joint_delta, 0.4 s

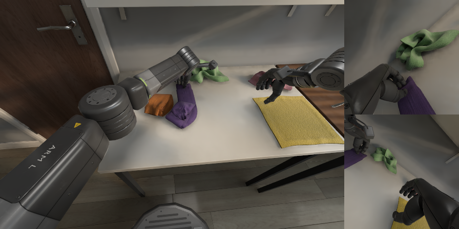R joints 83 81 -65 116 -115 66 -138, 510 -387 112, 8 0 -100, 99 -7 8, 52, tips 15 13 124, 21 80 125, 4 80 125, -13 81 122, -28 83 109. L joints 92 -17 -84 30 51 -60 50, 696 -123 17, 2 0 -100, -100 8 -2, 9, tips 15 -35 125, 21 -59 125, 4 -59 126, -13 -59 122, -27 -60 110. Torso joints 175. Base. Head -5 42. Camera 162 -10 468, 61 -6 -79, -9 -100 1

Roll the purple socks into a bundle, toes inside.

R500500500500500500500501t500500500i500501499m500501500r500500500l500500500 L496513495530492491519491t501489499i500509500m500509500r500510500l500510500 B500500500
